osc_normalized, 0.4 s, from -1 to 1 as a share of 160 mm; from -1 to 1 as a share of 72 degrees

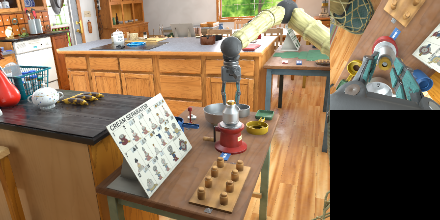R 589 -52 238, 0 -1 -100, 94 35 0, 42. Base. Camera 206 1205 668, 47 -82 -34, -88 -48 -7

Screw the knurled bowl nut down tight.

[0.003, -0.001, -0.001, 0.000, 0.000, 0.537, 0.97, 0.000, 0.000, 0.000]
